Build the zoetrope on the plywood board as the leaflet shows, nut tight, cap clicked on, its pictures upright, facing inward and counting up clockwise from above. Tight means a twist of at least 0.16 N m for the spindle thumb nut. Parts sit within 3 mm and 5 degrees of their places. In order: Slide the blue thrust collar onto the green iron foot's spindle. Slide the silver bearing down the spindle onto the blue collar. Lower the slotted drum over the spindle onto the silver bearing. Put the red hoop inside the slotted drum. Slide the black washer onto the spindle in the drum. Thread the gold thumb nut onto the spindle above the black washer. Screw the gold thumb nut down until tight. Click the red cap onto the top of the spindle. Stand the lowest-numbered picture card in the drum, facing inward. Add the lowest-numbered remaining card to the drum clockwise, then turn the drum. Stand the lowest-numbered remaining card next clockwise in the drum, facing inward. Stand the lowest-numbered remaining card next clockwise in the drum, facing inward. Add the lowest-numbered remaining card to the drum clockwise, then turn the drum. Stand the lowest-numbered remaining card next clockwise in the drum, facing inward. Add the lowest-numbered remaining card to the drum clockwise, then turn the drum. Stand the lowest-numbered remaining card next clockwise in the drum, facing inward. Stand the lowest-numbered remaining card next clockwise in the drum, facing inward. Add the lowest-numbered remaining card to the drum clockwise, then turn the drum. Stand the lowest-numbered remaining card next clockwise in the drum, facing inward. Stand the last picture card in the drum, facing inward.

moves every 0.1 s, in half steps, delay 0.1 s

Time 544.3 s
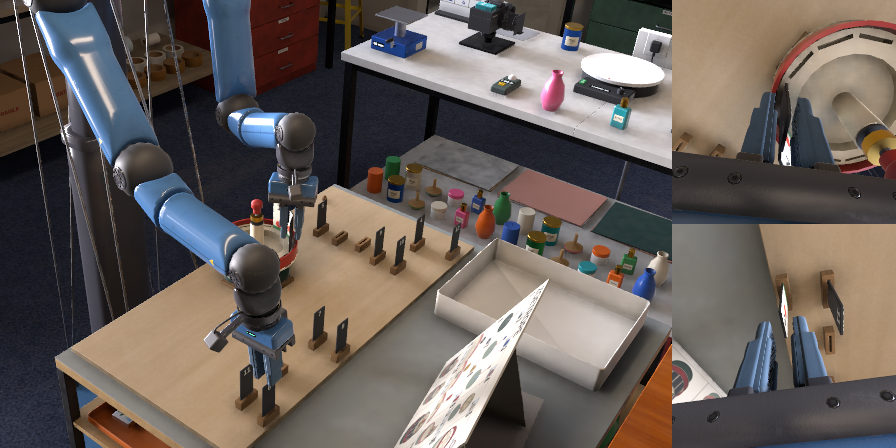C533 R486740503509599505420504560018e428676560 L491738608499600491401500512018e457703681

L500488502498500498500
L501448504491500494500
L509418508485500491500
L539436519487504492500
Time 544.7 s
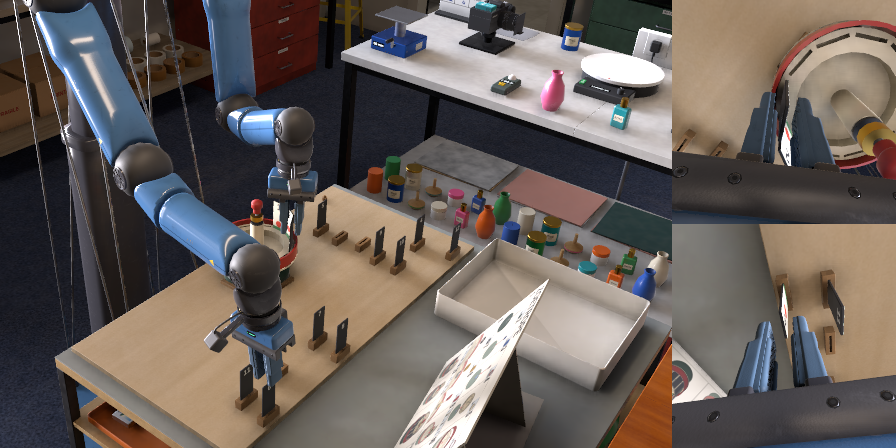C533 R486740503509599505420504560018e428676560 L492733608501599488401502512018e456703682

L570468532493508493500
L585490537499510496500
L589502537503514496500
L589510539505520497500
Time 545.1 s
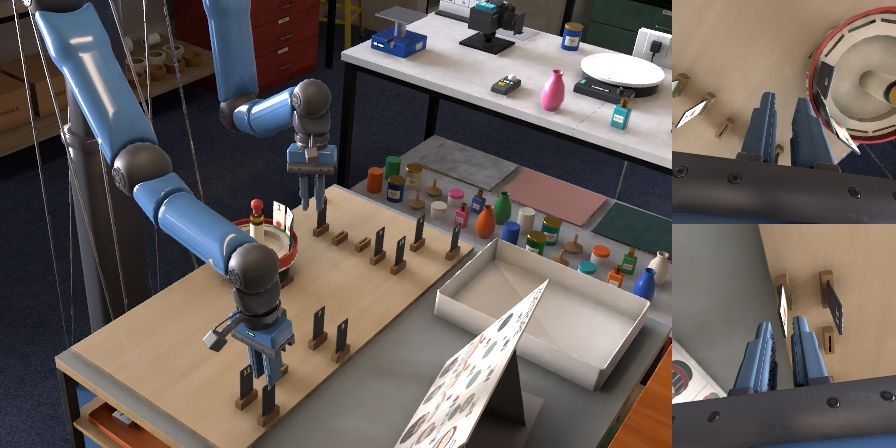C533 R486740503510599505420504560018e428676560 L505724614505598481402508517018e459703682

L589512539505522497500
L587514539507524497500
L586516541507526497500
L586520541506526499500
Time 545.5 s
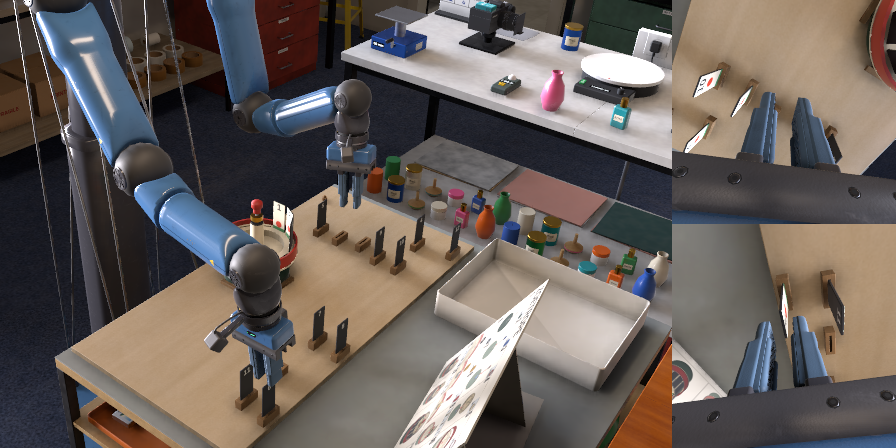C533 R486740503509599505420504560018e428676560 L524727623504599484406509533018e467702680

L587522539508526501500
L585524539506524503500
L585526539506520503500
L583528538506516503500
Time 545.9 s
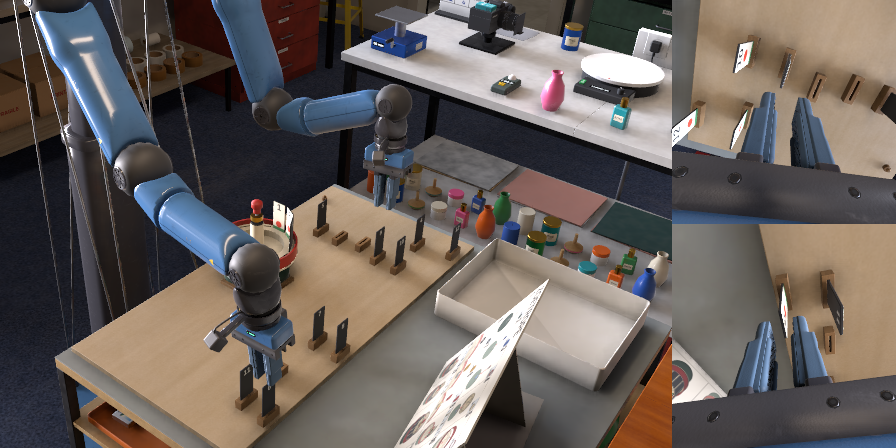C533 R486740503509599505420504560018e428676560 L544732631499599488414506551018e479698678

L577530535504512503500
L562528529504508503500
L543520522504504503500
L522510512
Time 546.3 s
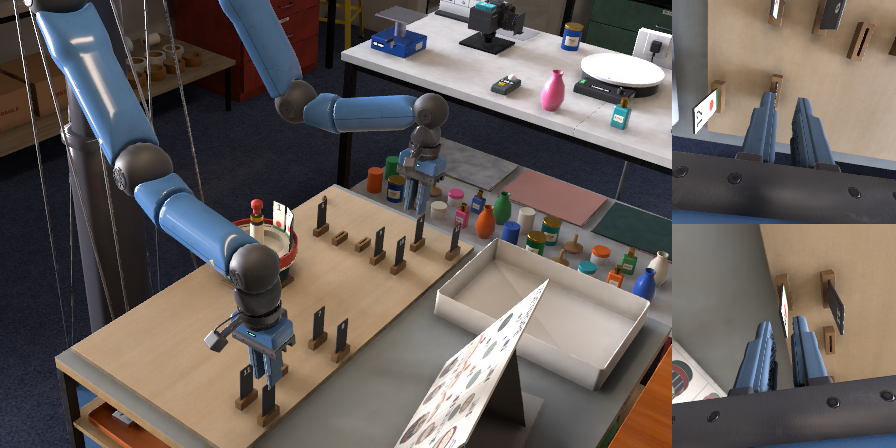C533 R486740503509599505420504560018e428676560 L561739639495600492420501560018e491692677

L506502503500500500500
hold
hold
L498528498
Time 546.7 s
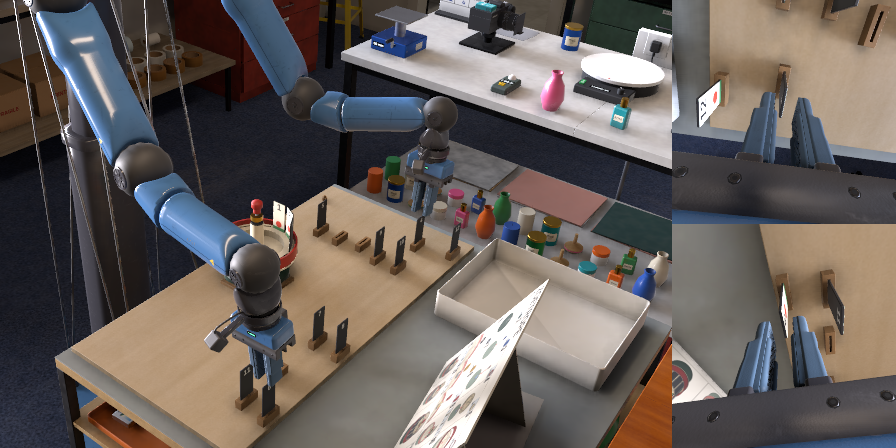C533 R486740503509599505420504560018e428676560 L564740641494600492420500560018e494690677

L500558498
L500560500
L500546500
L500524500
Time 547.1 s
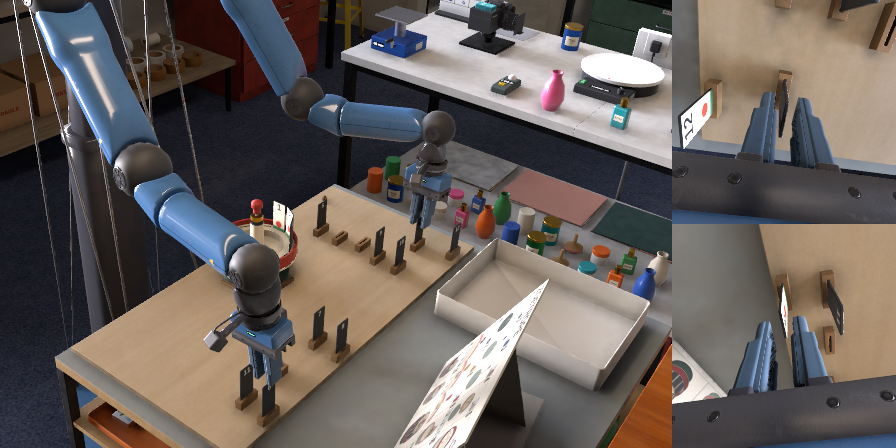C533 R486740503509599505420504560018e428676560 L564749640494600492420500560018e494691677

L500506500
hold
L498498500500500500482
hold
